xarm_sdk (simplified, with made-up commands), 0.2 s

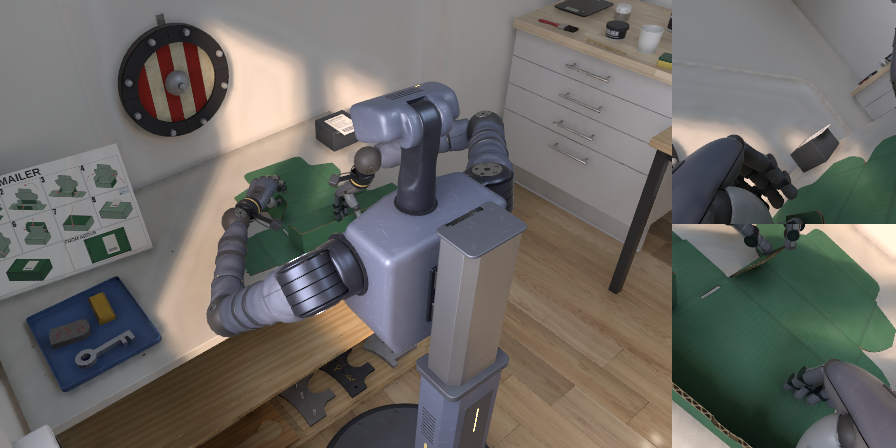R 487 -166 33, -26 5 -96, 96 3 -26, 94, tips 15 -6 123, 21 103 125, 4 102 126, -12 103 122, -28 102 103. L 653 -41 77, 37 -61 -70, -36 60 -71, 16, tips 15 -31 125, 21 -62 126, 4 -62 125, -13 -63 122, -28 -65 109. Base. Camera -621 634 1143, 64 -43 -64, -58 -81 -3
right.set_servo_cartesian([486.6, -165.7, 32.6, -164.7, -3.0, 90.7])
right.set_gripper_position(834)
right.move_thumb(14.9, -6.5, 123.1)
right.move_index(20.9, 102.9, 124.9)
right.move_middle(4.3, 102.4, 125.5)
right.move_ring(-12.4, 103.4, 121.6)
right.move_little(-28.2, 102.3, 103.3)
left.set_servo_cartesian([653.1, -40.9, 77.2, -134.4, 0.3, -148.7])
left.set_gripper_position(143)
left.move_thumb(14.6, -31.0, 124.7)
left.move_index(21.5, -62.2, 125.7)
left.move_middle(3.8, -62.2, 125.2)
left.move_ring(-12.9, -62.8, 121.9)
left.move_little(-27.7, -64.7, 109.2)
base.move(0.0, 0.0, 0.0)

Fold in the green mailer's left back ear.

right.set_servo_cartesian([480.2, -165.7, 17.7, -160.9, -3.7, 90.8])
right.set_gripper_position(837)
right.move_thumb(13.7, -5.0, 123.4)
right.move_index(20.8, 102.9, 125.2)
right.move_middle(7.1, 105.3, 126.6)
right.move_ring(-12.3, 103.6, 121.5)
right.move_little(-28.1, 102.5, 103.2)
left.set_servo_cartesian([654.1, -66.6, 51.0, -140.1, -0.1, -148.7])
left.set_gripper_position(128)
left.move_thumb(15.4, -33.1, 123.8)
left.move_middle(3.7, -62.1, 125.5)
left.move_ring(-12.8, -63.6, 122.0)
left.move_little(-27.7, -65.4, 109.2)
